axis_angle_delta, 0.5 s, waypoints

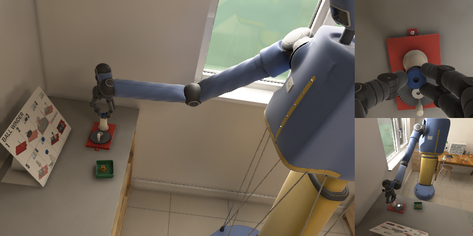R 922 -406 129, 0 0 -100, -97 24 0, 16, tips 0 -20 176, 15 19 178, -15 19 178. Base. Camera 723 1002 1237, -11 -78 -61, -99 3 14

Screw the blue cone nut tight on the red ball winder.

position: 0.0 0.1 0.2; rotation: 0.03 -0.02 1.00 5.8; gripper: 2.3; thumb: 0.0 -0.4 0.1; index: 0.0 0.3 0.0; middle: 0.0 0.4 0.0
base: 0.0 0.0 0.0
